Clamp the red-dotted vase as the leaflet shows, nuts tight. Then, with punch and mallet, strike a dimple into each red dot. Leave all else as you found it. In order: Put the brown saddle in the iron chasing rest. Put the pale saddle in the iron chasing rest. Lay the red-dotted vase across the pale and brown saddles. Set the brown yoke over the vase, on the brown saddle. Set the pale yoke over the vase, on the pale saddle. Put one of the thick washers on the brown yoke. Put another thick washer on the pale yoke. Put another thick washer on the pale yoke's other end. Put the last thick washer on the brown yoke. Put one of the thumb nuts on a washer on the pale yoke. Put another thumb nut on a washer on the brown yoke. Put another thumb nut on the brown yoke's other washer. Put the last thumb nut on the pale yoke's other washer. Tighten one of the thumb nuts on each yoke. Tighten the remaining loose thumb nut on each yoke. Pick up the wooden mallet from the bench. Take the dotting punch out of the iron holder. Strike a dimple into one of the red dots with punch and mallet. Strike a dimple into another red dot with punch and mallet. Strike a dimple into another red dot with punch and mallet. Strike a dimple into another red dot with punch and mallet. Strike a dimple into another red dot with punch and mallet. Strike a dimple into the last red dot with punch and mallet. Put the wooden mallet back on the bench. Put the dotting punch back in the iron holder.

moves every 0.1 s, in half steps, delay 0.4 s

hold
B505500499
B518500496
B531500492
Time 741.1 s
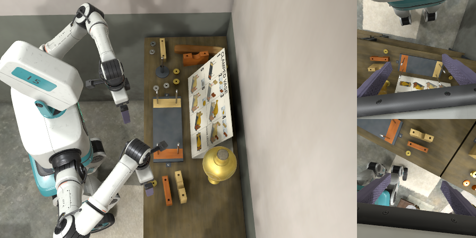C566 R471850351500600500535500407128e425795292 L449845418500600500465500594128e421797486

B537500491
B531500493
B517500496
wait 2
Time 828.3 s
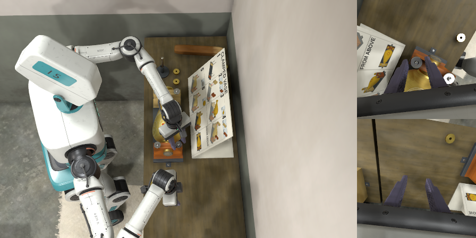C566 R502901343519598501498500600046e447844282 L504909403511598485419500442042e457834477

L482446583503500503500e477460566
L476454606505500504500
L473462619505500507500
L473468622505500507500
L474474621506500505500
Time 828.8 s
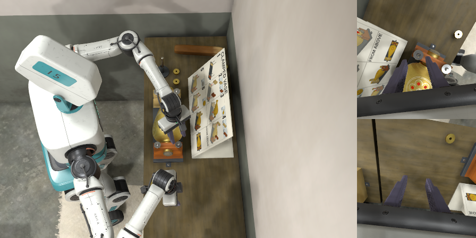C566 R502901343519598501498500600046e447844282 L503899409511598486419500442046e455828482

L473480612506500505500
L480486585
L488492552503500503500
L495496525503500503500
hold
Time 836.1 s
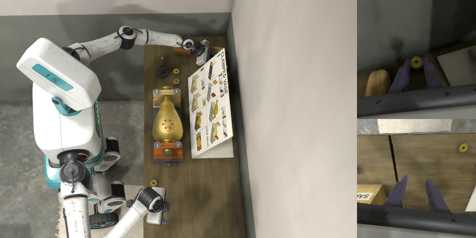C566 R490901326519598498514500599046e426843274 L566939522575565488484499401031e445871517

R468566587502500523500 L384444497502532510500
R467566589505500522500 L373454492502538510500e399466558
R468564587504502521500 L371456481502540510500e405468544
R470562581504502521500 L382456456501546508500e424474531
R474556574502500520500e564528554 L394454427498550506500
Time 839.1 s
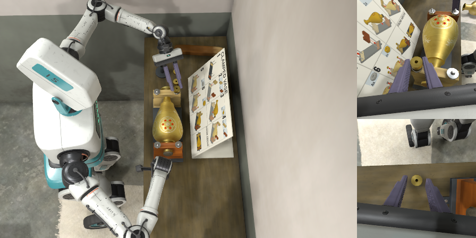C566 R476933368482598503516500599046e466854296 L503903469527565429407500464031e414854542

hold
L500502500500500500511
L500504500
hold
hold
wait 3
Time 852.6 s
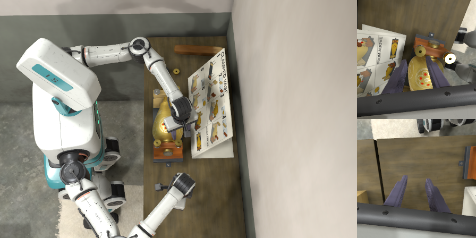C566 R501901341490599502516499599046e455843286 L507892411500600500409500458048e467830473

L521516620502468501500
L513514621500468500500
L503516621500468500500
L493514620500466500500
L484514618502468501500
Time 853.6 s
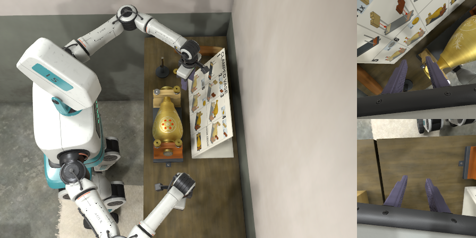C566 R501901341490599502516499599046e455843286 L514897479500600499453499412048e449833518

L472576583502478501500e459524531
L477594564500482500500
L486602543500488500500
L490602525500494500500
L496578512
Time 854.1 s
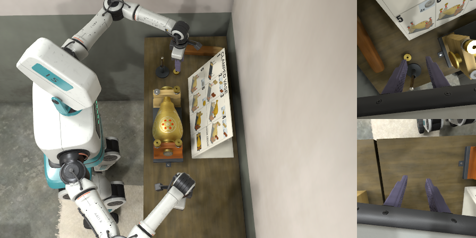C566 R501901341490599502516500599046e455843286 L506908505500600500476500403048e436837531

L499548504
L500522500501500498500
hold
L500500500
hold
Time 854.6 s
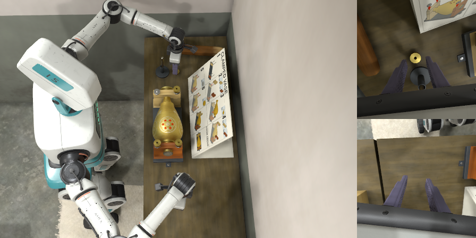C566 R501901341490599502516500599046e455843286 L503933514500600499484499401048e432848534

L502502501
L502514501
L502528504
L502536504
L500532500500500500460
L501520498500500500460
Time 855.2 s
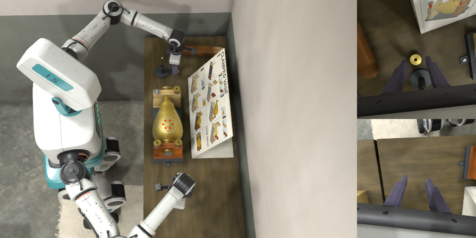C566 R501901341490599502516500599046e455843286 L503935514500600500484500401048e432848534

L501508498500500500460
L500502500
L499500502500500500463
hold
hold
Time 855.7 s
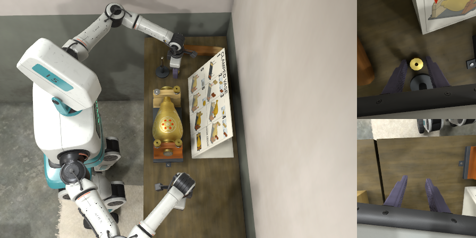C566 R501901341490599502516500599046e455843286 L503942515500600500484500401047e434851533

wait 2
L500482500
L498460496
L489430481
L476410463
Re500502500 L466402444e480456512
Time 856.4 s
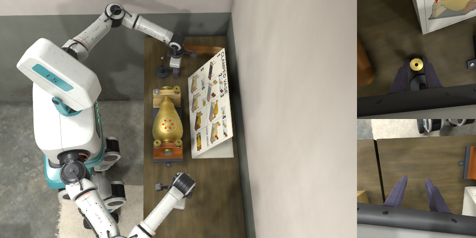C566 R501901341490599502516500599046e455843286 L503942515500600500484500401031e434851533

L455408428e482458509
L450416418e489462504
L448422414e494468501
Re500494500 L445426412e501486498
L445432412e509472492
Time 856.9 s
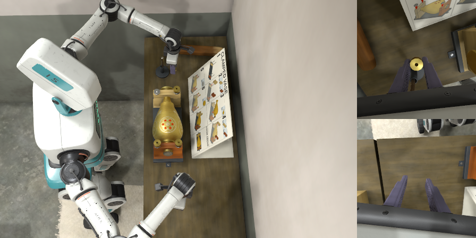C566 R501901341490599502516500599046e455844286 L497920506501600500484500401031e428841537

L449452417
L455472428
L471500453
L486518476
L495518491
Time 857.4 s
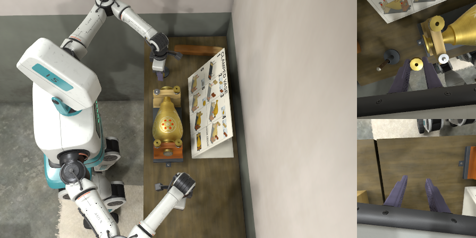C566 R501901341490599502516500599046e455843286 L484902485501600500484500401031e428835536

hold
hold
hold
L510498488
L519498477
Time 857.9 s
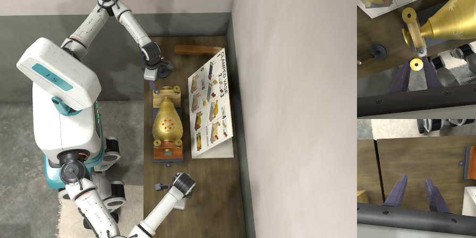C566 R501901341490599502516500599046e455843286 L476901474500600500484500401031e431833534

L519506477
L513514484
L506514492
L503512497
L500512500
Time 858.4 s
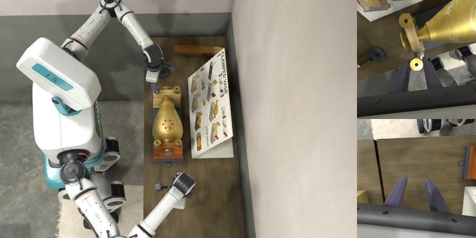C566 R501901341490599502516500599046e455843286 L479901471500600500484500401031e434833532

L500512500
L500510500
L500508500
hold
L500502500
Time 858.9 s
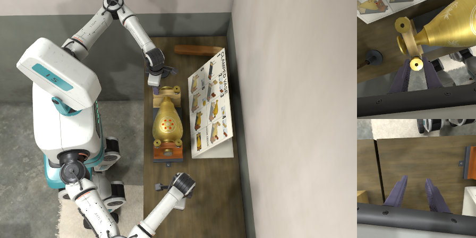C566 R501901341490599502516500599046e455843286 L480905469500600500484500401031e437835531

hold
hold
L502502501500500500511
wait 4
L498502499
hold
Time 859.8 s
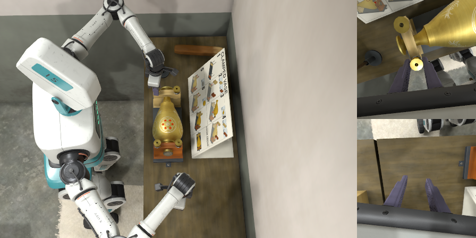C566 R501901341490599502516500599046e455843286 L480906469500600500484500401031e437835531

hold
hold
R500498510501490498500 L500500500500500500504
R501496521501478498500
R502492542503458497500
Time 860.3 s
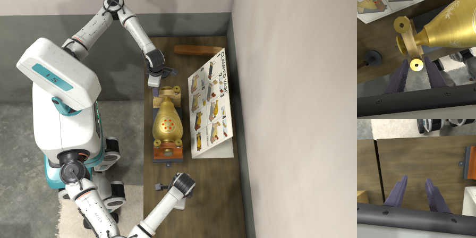C566 R501901341490599502516500599046e455843286 L480907469500600500484500401042e437835531

R502490561505438497500
R504488578505420497500 L500498500
R504486591507408495500
R503484595507402495500
R502486597507400495500e552490566 L497498500
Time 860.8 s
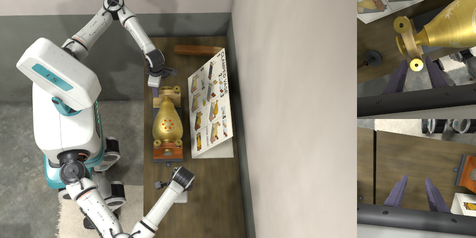C566 R501900347491600501492498600046e458843288 L480907469500600500484500401046e437835531

R503488598507400495500e549486570
R504490596504398495500 Le498494499
R504492596504398495500
R503494595504402495500
R502504584503412497500
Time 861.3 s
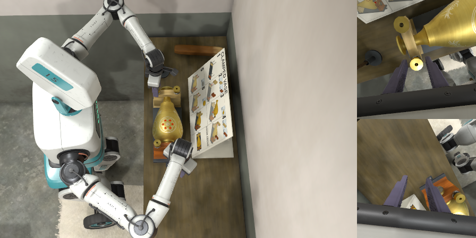C566 R503896373495600500417496556046e473842303 L480906469500600500484500401046e437835531

R503510572501424496500
R503520551501446496500
R502528532501466498500
R500534516503484500500
R500536503
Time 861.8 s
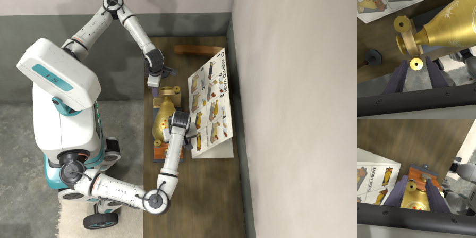C566 R504895397498600499405498469046e484840325 L480906469500600500484500401046e436834531

R500532500
R500526500
R500514500
hold
hold
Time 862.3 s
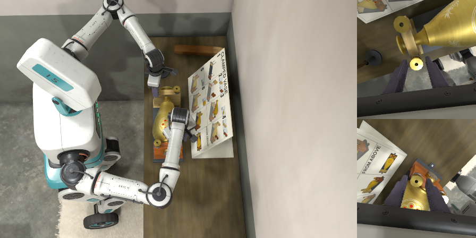C566 R504904404500600500414500449046e486844331 L480906469500600500484500401046e436834531

hold
R507500503 L501500508
R514500511 L499500517
R504500524 L485500516
R489500532 L470502512
R494500533 L472502516
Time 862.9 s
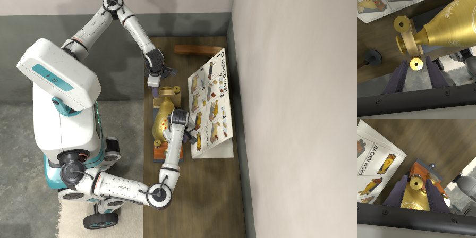C566 R504906404500600500414500449046e486846331 L480906469500600500484500401046e436834531

R506500531 L482502522
R527500527 L497500536
R544500525 L506500546
R544500512 L515500538
R532500495 L523502519
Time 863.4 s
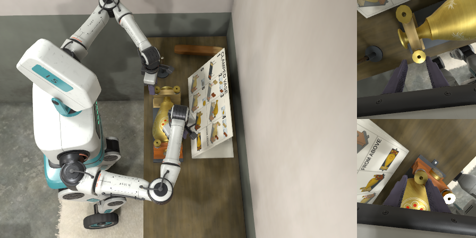C566 R504907409499600500414499449047e488846337 L475906472500600499484499401046e431835534

R535500464 L547500502
R539500439 L570502490
R524502442 L555500480
R500502462 L526500475
R474500471 L505500463
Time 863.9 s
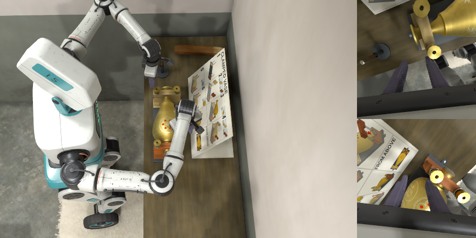C566 R512907414499600500414500449046e488846343 L477906481499600500484499401045e427836537

R462500474 L493500451
R463500485 L486500457
R468500505 L473500476
R465500536 L450500495
R461500561 L428500509e461496525
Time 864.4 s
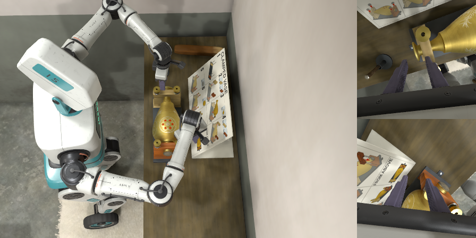C566 R514907402501600500414501449046e486846331 L488906476500600500484500401045e437836530

R478498559 L442500520e460492524
R501498540 L470502524e471498517
R527500527 L494502536
R544500525 L508502545
R544500512 L515502538
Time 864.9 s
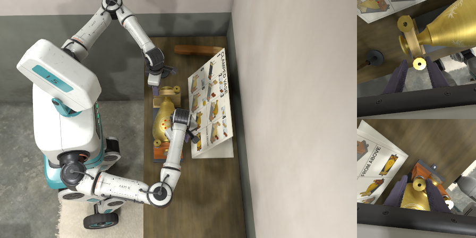C566 R505907406500600499414499449047e487846334 L478906471501600500484500401046e434836533

R534500496 L522500520
R536500465 L547500502
R542500439 L570500490
R525502440 L555500480
R500500462 L526500475
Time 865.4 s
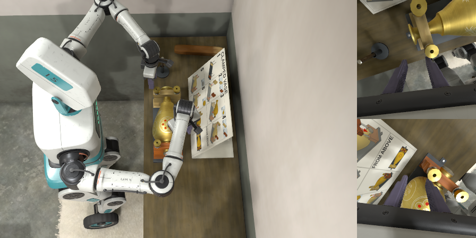C566 R510907414499600500414499449046e488846343 L475907481500600499483499401046e426836537

R476500473 L505500463
R462500474 L493500451
R460500486 L483500458
R468500505499500502500 L472500475
R467500535 L448500497
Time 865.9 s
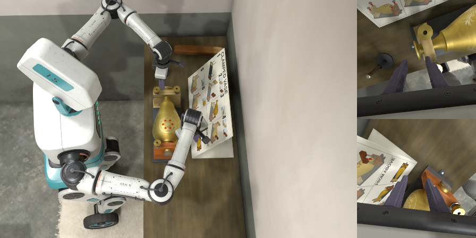C566 R517907404500600501414501450046e487846334 L487907479499600500484500401045e435836532

R462500559 L428500509
R478498559 L444500519
R500498538 L472502521
R517500524 L493502525e482496509
R525500520 L499502530e478494511
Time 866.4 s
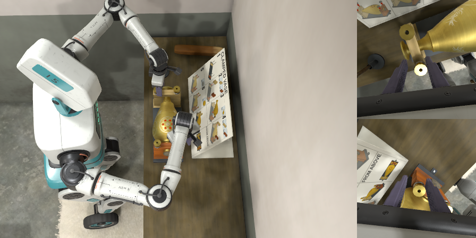C566 R506907404500600499414500449046e487846334 L480907471501600500484500401046e434836533

R535500523 L503502541
R540500520 L507500542
R536500493 L526500521
R533500460 L551500497
R537502445 L564500488
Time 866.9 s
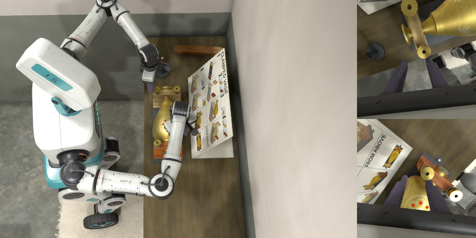C566 R506907413500600500414499449046e488846341 L474907477500600499483499401046e428836536

R531502443 L563500486
R502500456 L533500475
R471500472 L503500461
R459500477 L492500452
R461500479 L491500454
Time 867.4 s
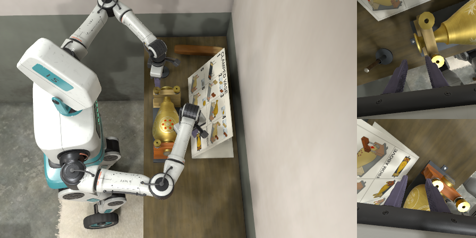C566 R517908407500600500414500449046e488846337 L486907481499600500484500401046e434836533

R464500507 L470500476
R468500536 L452500499
R473500530 L463502501
R482500506500500500460e500492500 L486502489500500500460
R492500494502500501460 L497500487502500501460
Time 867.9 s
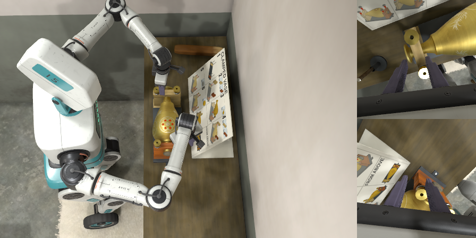C566 R511908399500600500414500449046e486847329 L487907471500600500484500401046e439836529

R498500496502500501460 L499500494500500500460
hold
L500500503500500500463
R500500500500500500469
R500500500498508499500 L500500500500508500500
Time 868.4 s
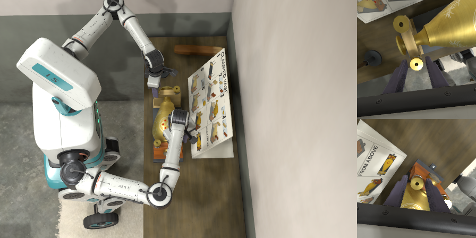C566 R505907404500600500414500449046e486846331 L480907469500600500484500401046e437835531

R500500500498550499500 L500500500500550500500
R500500500500594500500 L500500500500594500500
R500500500500614500500 L500500500500614500500e503500497
R500500500500616500500 L500500500500618500500
R502500501500618500500 L500500500500618500500
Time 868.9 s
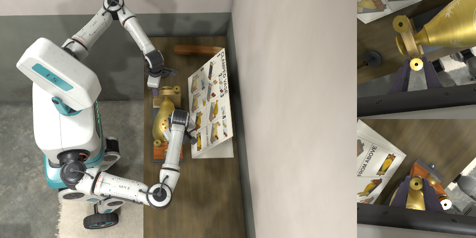C566 R504908404500600500413500451030e486846331 L480907469500600500482500402031e437836531

R502500501500618500500 L498500499500618500500
R502500501500618500500 L498498499500618500500e501500498
R503500500500618500500 L498498499500618500500
R503500500500618500500 L498498499500618500500
R503500500500618500500 L498498499500618500500
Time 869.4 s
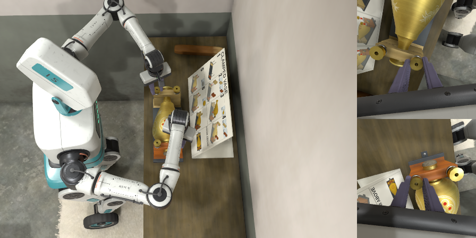C566 R504908404500600500412500548030e486847331 L480908469500600500407500464031e437837531

R503500500500618500500 L498498499500618500500e501500498
R503500500498610499500 L498498499500610500500
R503500500498570499500 L498498499500568500500
L498498499500524500500
R501500498500508500500
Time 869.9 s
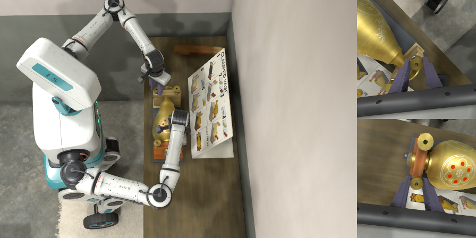C566 R504908404499600500504500600030e486848331 L480908469500600500426500568031e437838531

hold
hold
R501500498501552498500e500492497 L498498499500550500500
R501500498500602500500 L498498499500600500500
R501500498500618500500 L498498499500616500500e501498498
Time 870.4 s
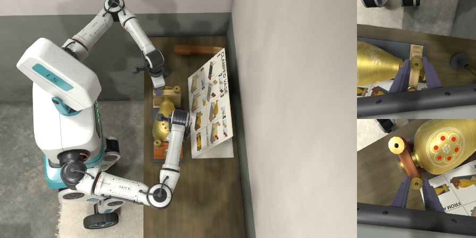C566 R504908404499600500554500584030e486848331 L480908469500600500471500596031e437838531

R500500500500614500500 L498498499500608500500
R500498503500572500500 L498498499500570500500
R500500503500526500500
hold
hold
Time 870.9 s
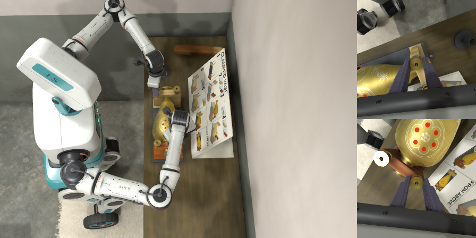C566 R505908403500600500591500541032e486847331 L480908469500600500528500596031e437839531

R502498501500504500515 L500498500500504500516
L500496500
hold
hold
L500500500
hold
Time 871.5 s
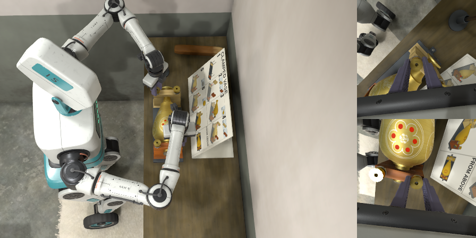C566 R504908404500600500599500511031e486847331 L480908469500600500555500583030e437839531

hold
hold
R498486499500452500500 L500488500500456500500
R498474499500404500500 L500474500500414500500
R497470500501390498500 L500468500500400500500e497480500
R496472502501388498500 L504472501500398500500e500478497
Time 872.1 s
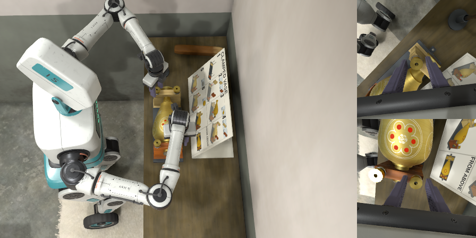C566 R505908404500600500600500510046e486847331 L480907469500600500556500583046e437839531

R486474499500388500500 L516476500500398500500e505480494
R476478498500388500500 L526478500500398500500
R466482498500388500500 L534482502500398500500
R456486498500388500500 L544488502500398500500
R450492498500388500500 L550492502500398500500
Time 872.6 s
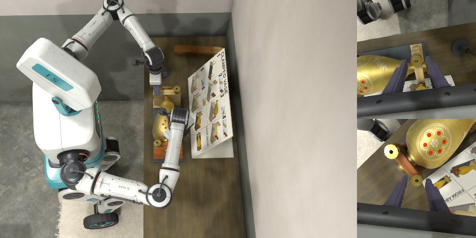C566 R504902404500600501564499577046e486845331 L480901469500600500489500599046e437835531

R450498498500388500500 L550498502500398500500e522488479
R451504497499388502500 L549504503500398500500
R453508498499388502500 L547506502500398497500
R460514499500388500500 L540514501501398498500
R470518499500388500500 L530518501501398498500
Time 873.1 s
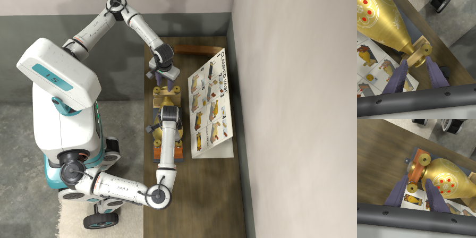C566 R494897403500600500464500593046e486843330 L490897469500600500412500547046e442832526

R483522499499388502500 L517522501501400498500
R492526501499388502500 L507526501500400500500e503500497
R497528500502388501500 L503530500498398499500
R500528500502396501500 L500526500500404497500
R500518500500436500500 L499516502500440500500
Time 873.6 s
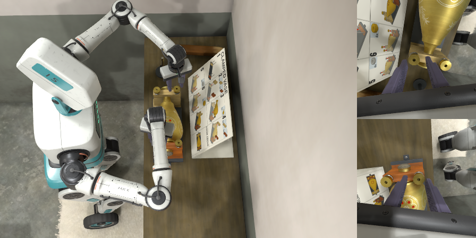C566 R482900403500600500401500513046e486846329 L502900470500600500411500454046e447832521

R500506500500478500500 L500506500
R500500500500496500500
L500500500
hold
R495500493 L502500510
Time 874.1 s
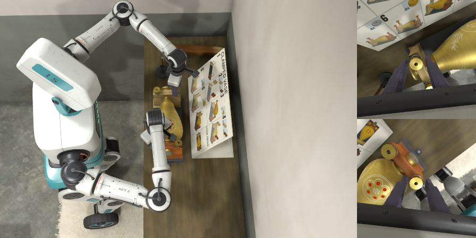C566 R481907403500600500430500429046e486850329 L503906470500600500476500403046e447833520

R493500487 L500500516
R505500478 L485500516
R518500471 L470500515
R514500470 L472500519
R500500472 L484500523
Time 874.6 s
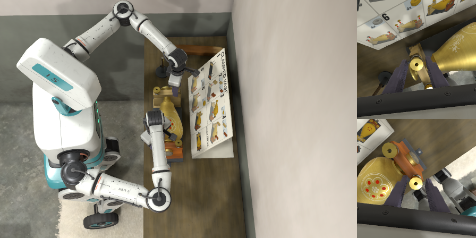C566 R480907402500600500430500428046e485850328 L503906471500600500475500403046e447833521

R482500468 L498500537
R468500466 L509500549
R466500478 L520500539
R471500497e500492500 L526500519501498498500
R460500524 L550500499
